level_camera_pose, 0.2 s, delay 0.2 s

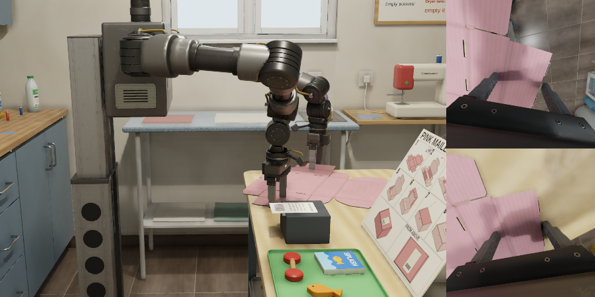R 162 531 1578, 2 100 2, -41 3 -91, 90. L 344 531 1985, -4 100 -7, 41 8 91, 90. Base. Camera 1385, 0 23 97, 100 1 0
R541633645502600502459503409090 L586633746496600493541508591090 B500500500

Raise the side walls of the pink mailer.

R541633647502600503459503409090 L586633744
